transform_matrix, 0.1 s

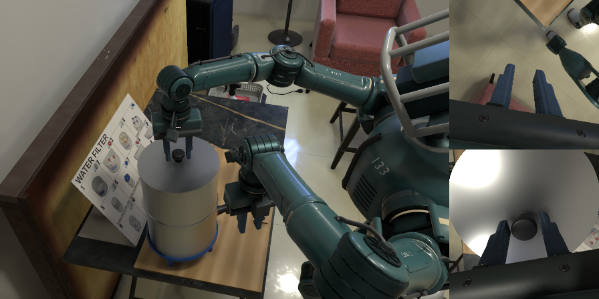R 566 -6 1138, 1 1 -100, 92 40 1, 39. L 361 162 1134, 1 2 -100, -87 -49 -2, 26. Base. Camera 333 682 1836, 12 -72 -69, -98 -20 3
right matrix: -0.403 0.915 0.010 0.566 0.915 0.403 0.010 -0.006 0.005 0.013 -1.000 1.138; gripper: 0.039
left matrix: 0.493 -0.870 0.013 0.361 -0.870 -0.493 0.022 0.162 -0.013 -0.022 -1.000 1.134; gripper: 0.026
base: 0.000 0.000 0.000

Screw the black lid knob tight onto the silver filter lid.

right matrix: -0.812 0.583 0.004 0.566 0.583 0.812 0.009 -0.006 0.002 0.009 -1.000 1.138
